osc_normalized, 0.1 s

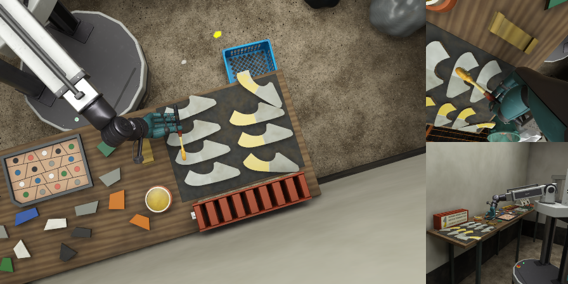R 636 -89 895, 77 55 -33, -38 -2 -92, 6, tips 15 36 122, 22 58 122, 5 55 123, -12 53 119, -27 53 107. Base. Camera 810 -178 2144, -4 8 -100, 90 44 0

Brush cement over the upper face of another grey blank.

[-0.006, -0.134, 0.010, 0.005, -0.007, -0.016, 1.00, 0.000, 0.000, 0.000, 0.000, 0.000, 0.000, 0.000, 0.000, 0.000, 0.000, 0.000, 0.000, 0.000, 0.000, 0.000, 0.000, 0.000, 0.000]
